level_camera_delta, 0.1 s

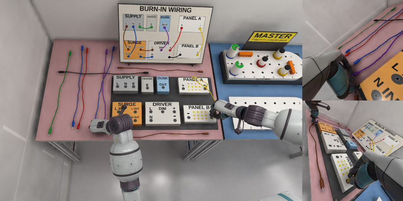R 426 1133 443, -6 100 5, -67 -8 74, 0, tips 20 49 153, 33 63 154, 9 59 154. L -178 1209 361, -1 100 -1, 100 0 -10, 0, tips 24 -44 133, 27 -70 135, 9 -56 79. Base. Camera 1201, 7 91 41, 100 -7 0

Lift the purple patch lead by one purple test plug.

R502513502500500500500t502505499i499497499m500498499 L500501501500500500500t501494498i501507497m500500500 B500500500
